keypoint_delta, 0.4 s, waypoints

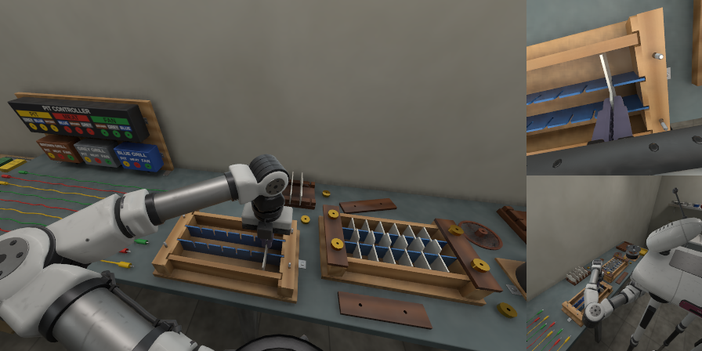R 10 463 299, 0 100 0, 99 0 -17, 2. Base. Camera 1409, 0 63 78, 100 0 0

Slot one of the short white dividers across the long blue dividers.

R500513500484500502516500497 B500500500
